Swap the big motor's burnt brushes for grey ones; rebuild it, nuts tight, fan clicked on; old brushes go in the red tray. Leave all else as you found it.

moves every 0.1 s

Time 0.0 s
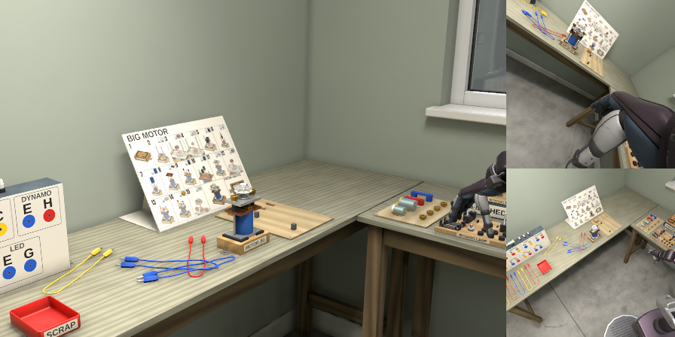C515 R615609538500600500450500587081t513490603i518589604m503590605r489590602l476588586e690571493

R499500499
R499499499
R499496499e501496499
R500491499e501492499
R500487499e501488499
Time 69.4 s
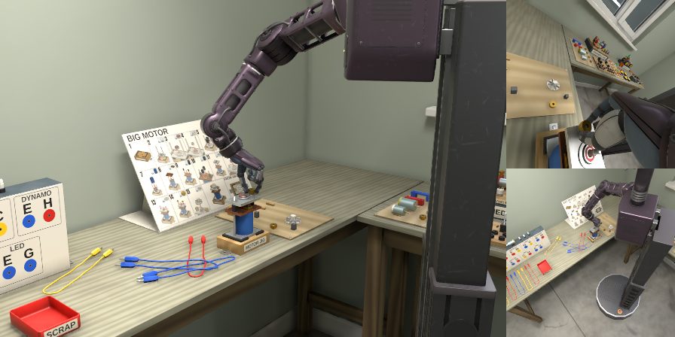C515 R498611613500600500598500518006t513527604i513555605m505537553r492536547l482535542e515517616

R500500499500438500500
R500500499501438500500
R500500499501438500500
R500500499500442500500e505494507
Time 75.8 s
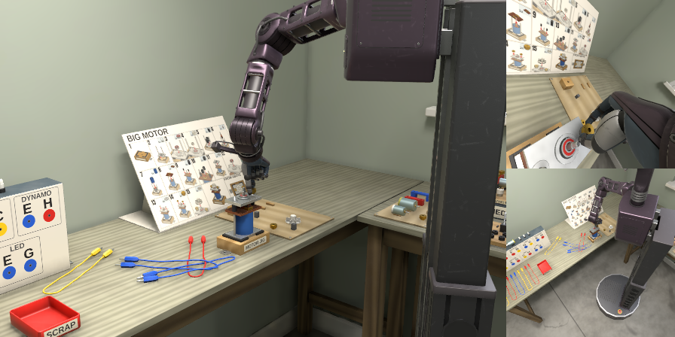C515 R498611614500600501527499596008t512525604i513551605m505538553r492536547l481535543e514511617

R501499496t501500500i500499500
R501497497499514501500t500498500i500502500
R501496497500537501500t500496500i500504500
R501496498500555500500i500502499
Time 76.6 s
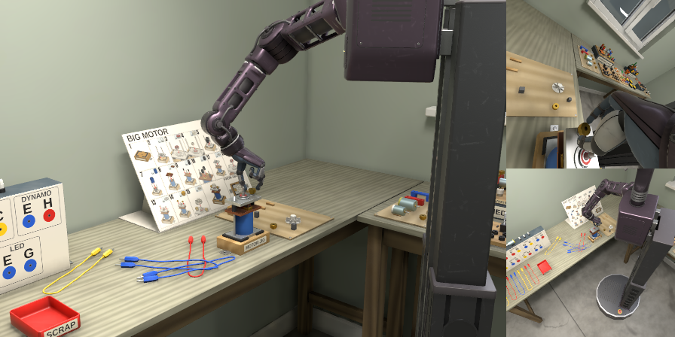C515 R498610614500600501600500508014t513521604i513556605m505538553r492536547l481535543e516516617

R500499498500562500500i500501500m500499501r500499501l500500501
R501500498499561500500i500502500m500499503
R501500499499562501500r500500501
R501500499500561501500m500499505r500500503l501498504
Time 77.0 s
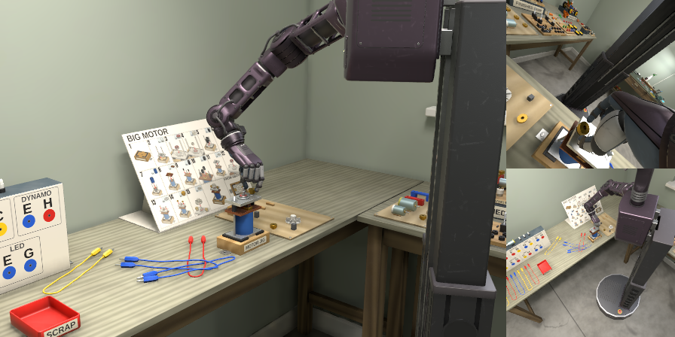C515 R498610613500600500569500428015t513521604i513558605m505537556r492536548l481535544e523519621

R501500499500561500500m500500505r500499503l501499503
R502499498499562500500m500500505
R502499498499561501500r500500502l501499502
R501499498500562501500r500500502l501499503
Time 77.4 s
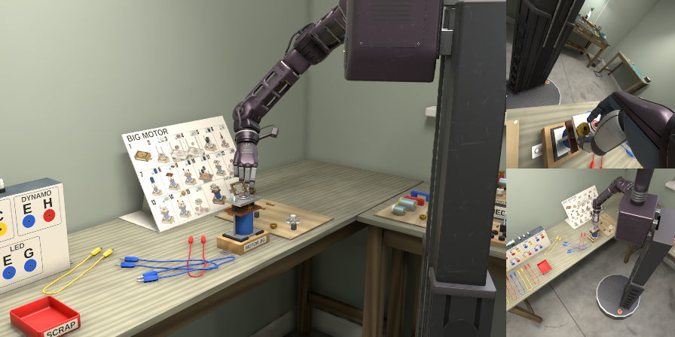C515 R498610613500600500488500401015t513520604i513558605m506537561r492535552l482533547e539517630

R501499498500562501500m500500501
R501499498500562501500r500500502
R500499497500561501500l500500501
R500499497500562501500
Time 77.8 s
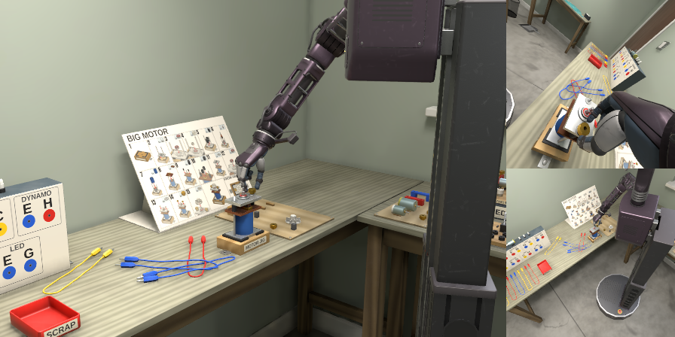C515 R498610614500600500415500447015t513520604i513558605m506537562r492535554l482533549e553513635

R500499497500562501500r500499501e516500502
R501500498500561500500
R502502498500561500500
R501503497500562501500t500504500i500492500m500500501e490522491
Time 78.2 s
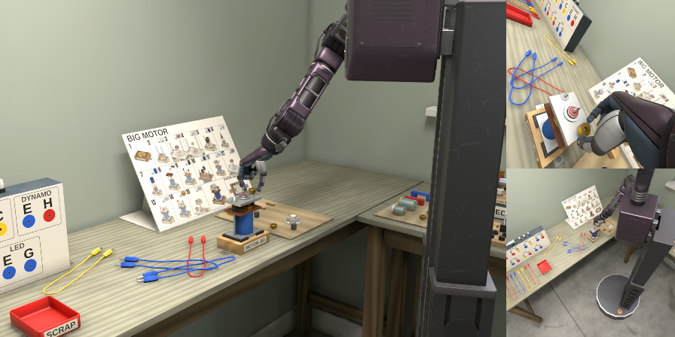C515 R498611614500600500405500532014t513521604i513558605m506537562r492534555l482533550e557516635

R500503497500562500500
R499502497500549500500t500504500i500497500
R500501497501525500500t500499500
R500501497501507500500t501504499i500495499m500500499
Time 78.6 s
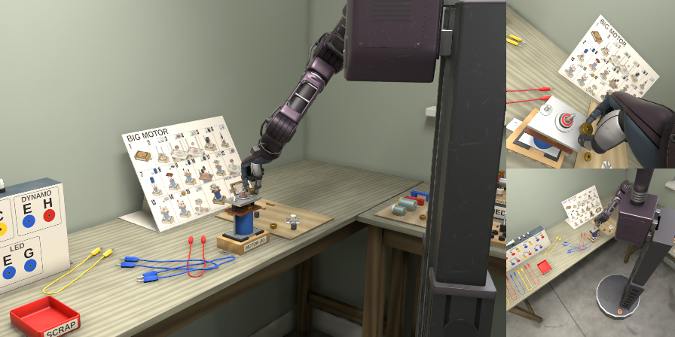C515 R498611613500600500436500577010t512523604i513554605m506537563r492534555l482533550e551524631

Rt501508498i501490497m500500497r500500498l500500498
Ri501492498
R500500498500495500500t500505499i501493498m500500497r500500498l501500498
R500499498500475500500t500506499i501492498m500500497r500500498l501501498
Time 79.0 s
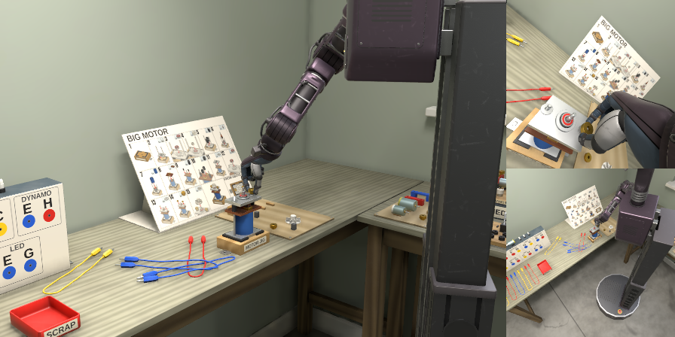C515 R498612613500600500433500574008t512524604i513553605m506537559r492534553l482533548e551524630

R500499498500453500500t501507498r500500498
R500499499500440500500t501506499i501493498m500500497r500500498l500500498e514477511
R500499499500437500500t501507498i502492497r500500498l500500498
R500500498500438500500t500509498i501491497m500500497r500500498
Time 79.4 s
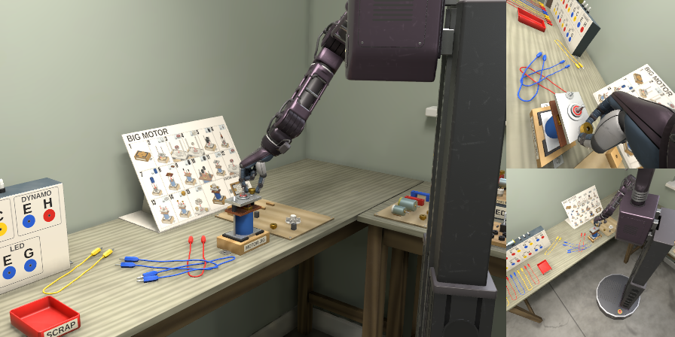C515 R498612613500600500400500500008t513524604i513552605m506537556r492534550l482533545e556516634

R500500498500438500500t500510497i502490497r500500498l500500498
R500499498500437500500m500500498r500501498l500501498
R500499499500437500500m500501498e482507495
R500500499500438499500
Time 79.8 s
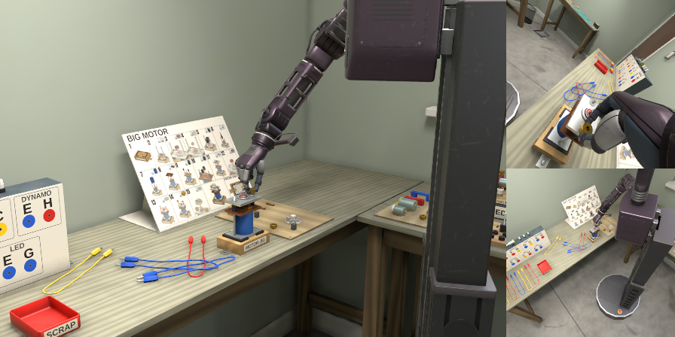C515 R498612613499600501438500422008t513525604i514552605m506538553r492535548l482534543e552514634

R500500498500438499500
R499499498500439499500r499501499l500501500
R499499498500438499500
R499500498500438499500
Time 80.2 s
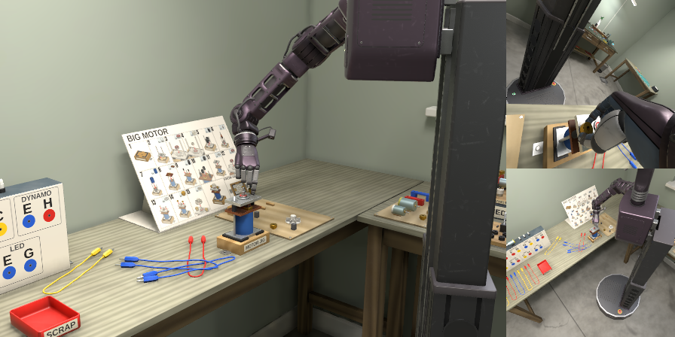C515 R498611613499600500510500400008t513525604i514552605m506538553r491536547l482535543e537520628

R499500498500438500500
R500499498501438500500e461500479
R500500498501437500500
R499500498501438500500e471492483
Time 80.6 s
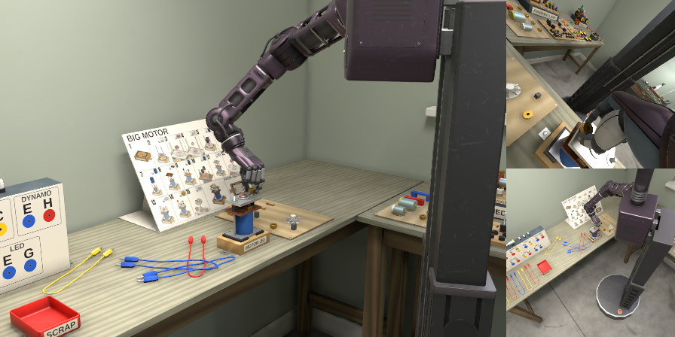C515 R498611614499600500589500454008t513525604i514552605m506538553r491536547l482535543e523520620

R499500497501437500500
R499499497501437500500
R500500497500437500500
R500500497500438500500
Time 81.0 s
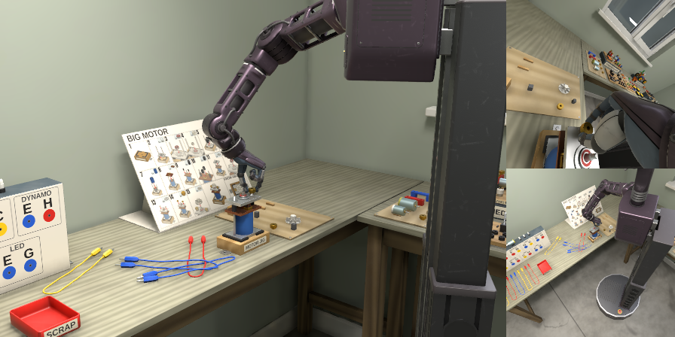C515 R498611614500600500591500540008t513525604i514552605m506538553r491536547l482535543e515516616

R500500497500438500500
R500499497500438500500
R500499497500442500500
R500500497500464501500
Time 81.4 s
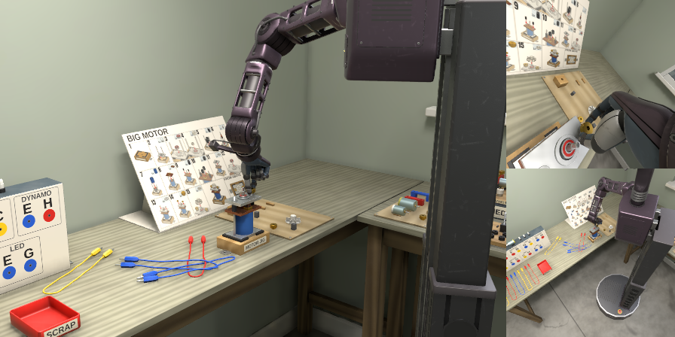C515 R498611614500600500539500592008t513525604i514553605m506538553r491536547l482535543e513511617

R500500497500485501500t499507498i500492497
R500499497t500502499i500497499
R500498497500505500500t500499500i500501500
R501496498500526500500t500496500i501502500
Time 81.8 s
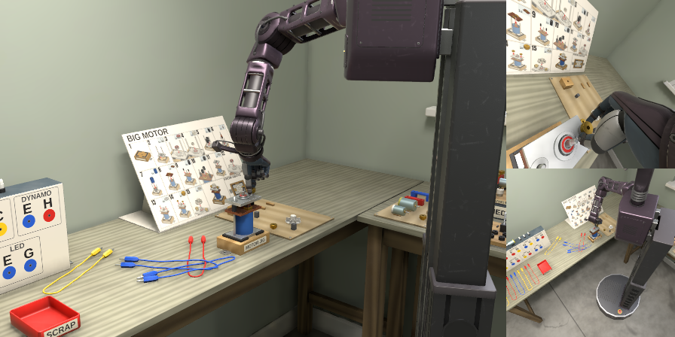C515 R498611613500600500532500595010t513525604i513556605m506538553r491536547l482535543e513511617

R501495499500548500500i501502500
R501496499500559500500t500498500
R501497499500562500500
R501499499499563500500i500501500m500499502r500500501l500500501e505509501
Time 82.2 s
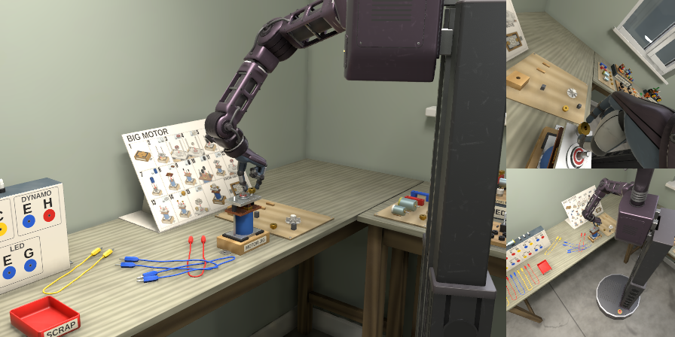C515 R498610613500600501587500550013t513522604i514557605m506538553r491536547l482535543e515514617

R501499499499562500500t500499501i499501500m500499504
R500499499500561500500i499501500m500499506r500499505l501498503
R501499499500561500500i499501500m500499506r500499503l500499503
R501500499499562500500t500499500m499500505l500498504
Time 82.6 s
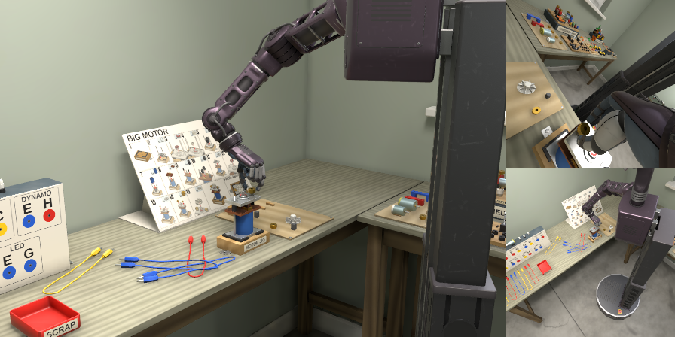C515 R498610613500600500589500454014t513521605i513558605m506536560r491535551l482534546e520518619

R501500499499562501500r500500502l500499503e525502517
R501500499500561501500
R501499498500561500500m500500501
R502499498499561500500r500500502l501500501
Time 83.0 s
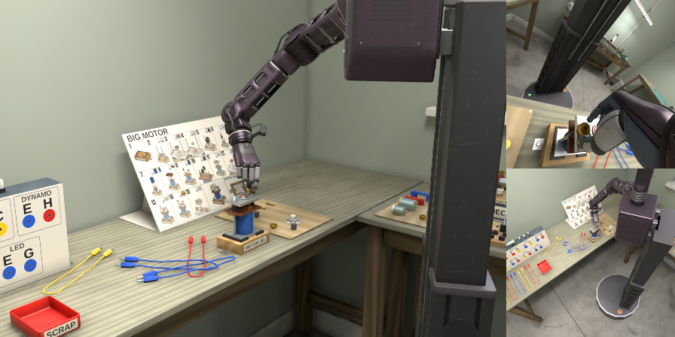C515 R498610614500600500521500402015t513520604i513559605m505536562r491535553l482533549e531518627

R501499498499561501500
R501499498500563501500
R501499498500562501500r500500501l500500501
R501499497500561501500
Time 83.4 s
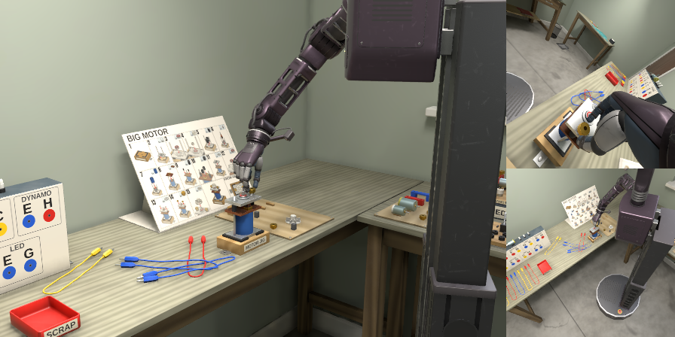C515 R498610614500600500438500422015t513520604i513559605m505536562r491534555l482533550e548514634

R501499497500562501500r500499501
R501499497500562501500
R501499497500562500500
R501500497500562500500
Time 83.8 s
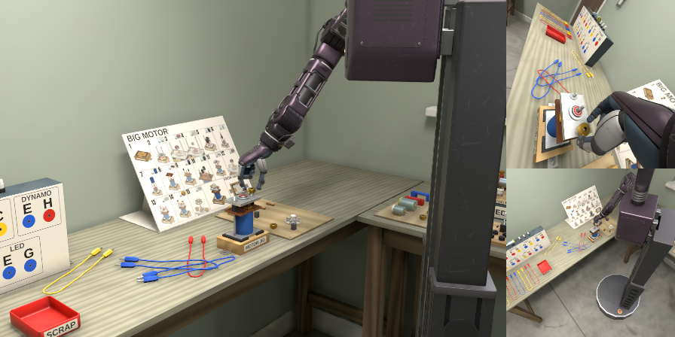C515 R498610614500600500401500488015t513520604i513559605m505536562r491534556l482533550e556512636

R501502497500562500500t500505500i500495500
R500504497500562500500
R500503497500558500500i500495500
R500502496501536500500t499499500i500495500
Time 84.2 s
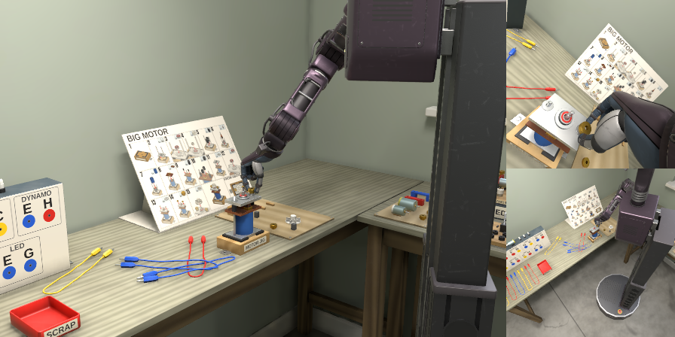C515 R498611614500600499432500574009t512524605i513554606m505536562r491534556l482533550e553522632

R500501496501515500500t500502499i500497499
Rt501507498i501493497m500500499r500500498l500500498
Rt501511497i502489496m500500497l501500498
Rr500500497l501500498
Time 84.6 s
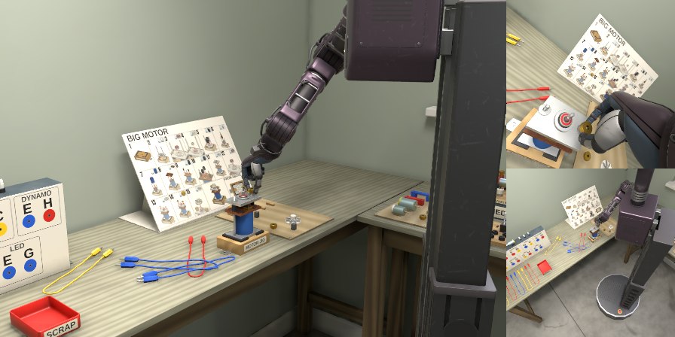C515 R498611614500600500437500578007t513525604i513553605m505536560r491534554l482533549e551524630

Rm500500497l501501498
R500499498500495500500m500500497r500500498
R499499498500475500500r500500498l500500498e507487507
R499499499500453500500m500500497r500500498l500500498
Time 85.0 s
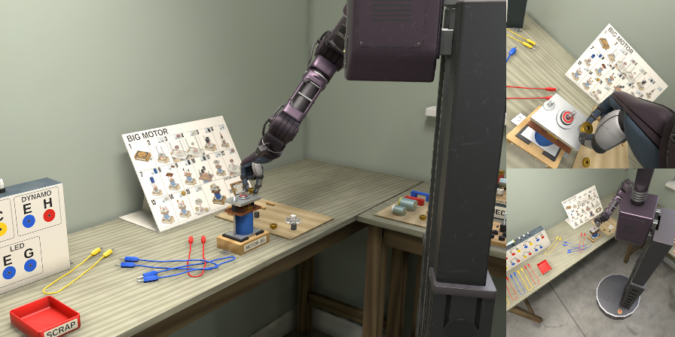C515 R498611614500600500421500561007t512525604i513553605m505537557r492534551l482533546e552522631

R499499499500440501500
R499499499500438501500m500500498r500500498l500500498
R499499498500438500500
R498499498500437500500t501510497m500501498r500501498l500501498
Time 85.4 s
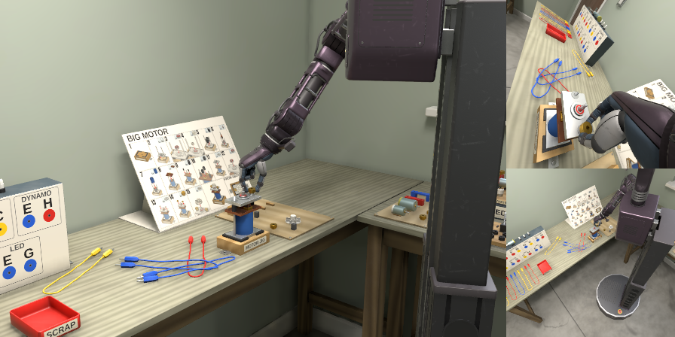C515 R498611614499600501403500478008t513525604i513553605m505537554r492534549l482533544e557514635

R498499498500438500500
R499499497500438499500e480506495
R499499497500437499500
R500500497500438499500r500501499l500501499
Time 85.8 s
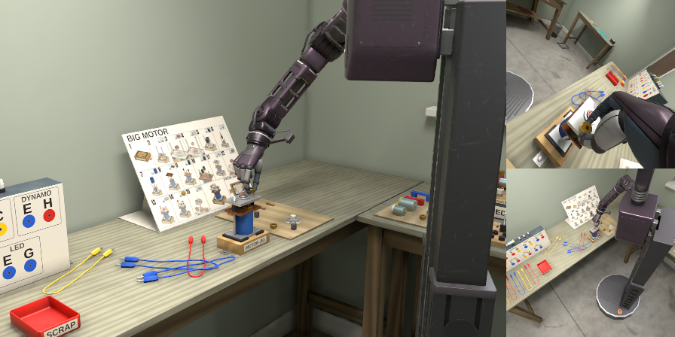C515 R498611614499600501456500410008t514525604i513552605m505538553r492534548l482534543e549516633

R499499497500439499500
R499499497500438499500
R500499497500437499500
R500499497500438500500e458504477
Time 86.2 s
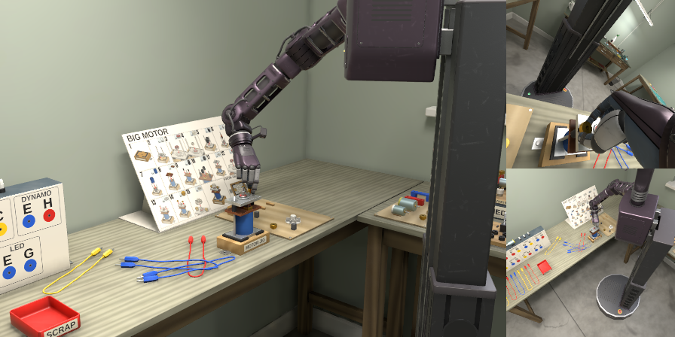C515 R498611613499600500542500409008t514525604i513553605m505538553r492535547l481535542e533521626

R500499497501438500500
R499499497501438500500t499510497r500501500e465495479
R500500497501438500500
R500499497501438500500
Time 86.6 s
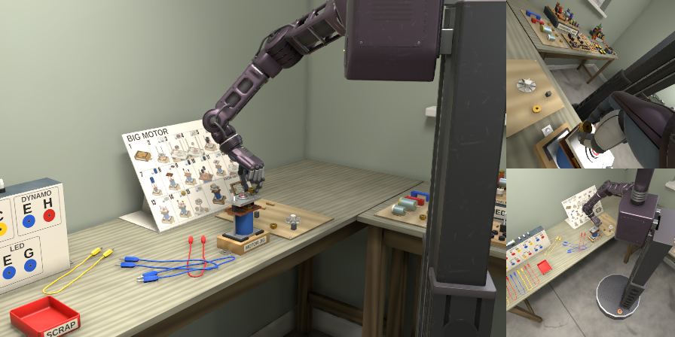C515 R498611613499600500597501474008t514525604i513553605m505538553r492536547l481535542e519519618

R500499497501437500500
R500500497500437500500e484487493
R501500497500438500500
R501499497500438500500e493489499
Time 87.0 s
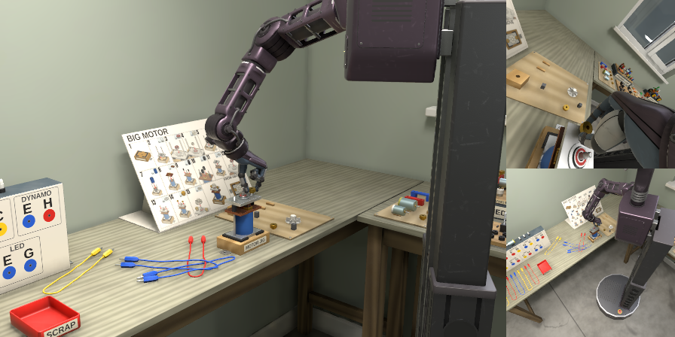C515 R498611614500600500581500559008t513525604i513553605m505538553r492536547l481535542e513514616

R500499497500437500500
R501499498500442500500e504493506
R501497497500463501500
R501496497
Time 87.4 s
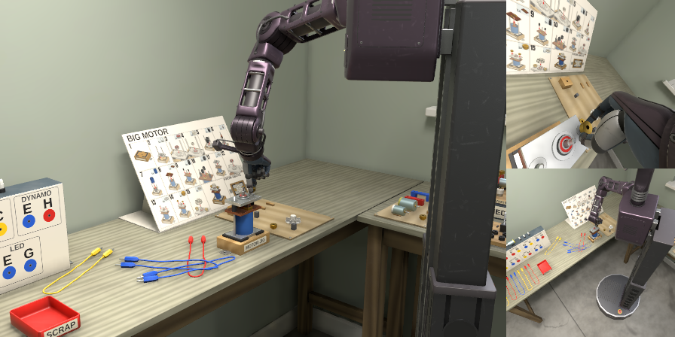C515 R498610613500600500527500596007t512526604i513553605m505538553r492536547l481535542e514511617

R500496498
R499498498500500500500
hold
hold
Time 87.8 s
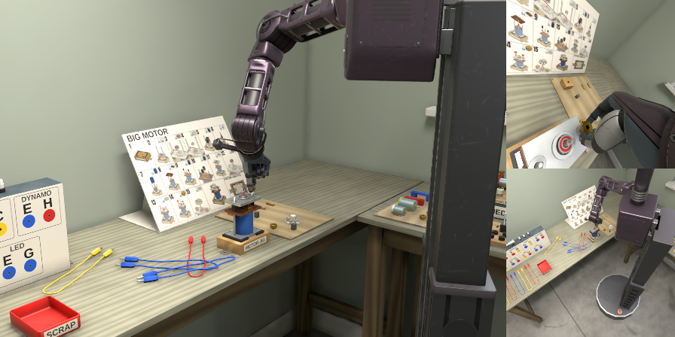C515 R498610613500600500526500597007t512526603i513554605m505538553r492536547l481535542e514510618

hold
R500494498
R500490498500501500500
R501487499500503500500
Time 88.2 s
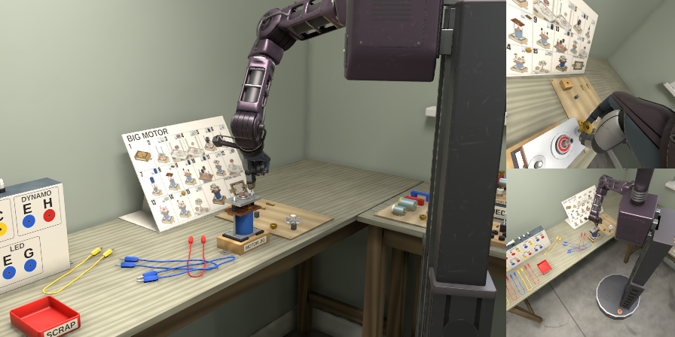C515 R498608613500600500526500596007t512526604i513553605m505538553r492536547l481535542e514509618

R502489501500508500500
R502491503500518500500
R503493504500529500500
R503495506500541500500
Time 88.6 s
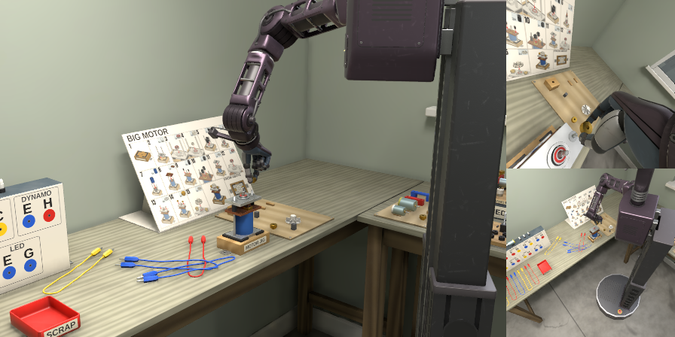C515 R499604615499600500555501584007t512526604i513553605m505538553r492536547l481535542e516507620

R504497507500550500500
R504499508500554499500
R505500508500556499500
R505500508500556500500
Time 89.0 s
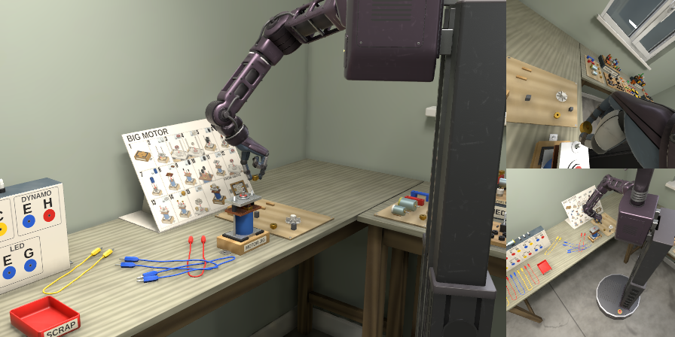C515 R500604618500600500598500521007t512526604i513553605m505538553r492536547l481535542e519510622

R505501508500556501500
R506501509500555500500
R506502509500555500500e518507509
R505503509500556500500e519506509
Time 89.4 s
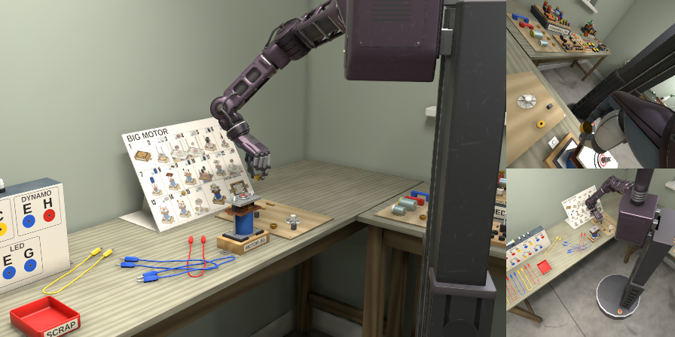C515 R502605622500600501583500445007t512526604i513553605m505538553r492536547l481535542e526514625

R505503509500556501500
R505504509499556501500
R506504510499556501500
R506505510500555500500
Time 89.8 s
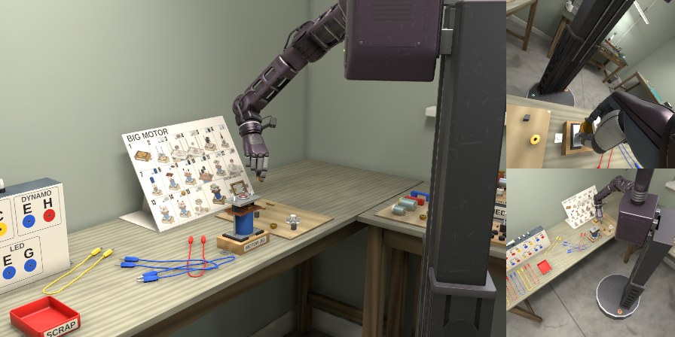C515 R504607627500600500518500402007t512526604i513553605m505538553r492536547l481535542e537516630

R506505509500555500500
R506507509500555501500
R506507510500555501500
R506509510500556501500
